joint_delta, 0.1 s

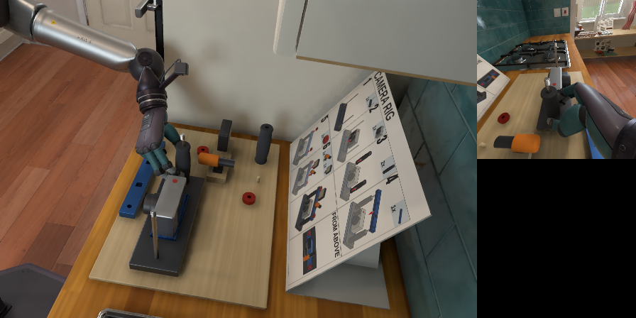R joints -97 104 -78 86 48 59 137, 500 263 65, 66 -5 -75, -5 -100 2, 23, tips 16 29 124, 24 67 125, 8 66 125, -10 43 56, -22 41 51. Torso joints 864. Camera 753 -267 643, -18 72 -68, 94 33 10

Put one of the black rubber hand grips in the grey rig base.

R502501502497502501500487t500499500i500501500m500501500r500499500l501499501
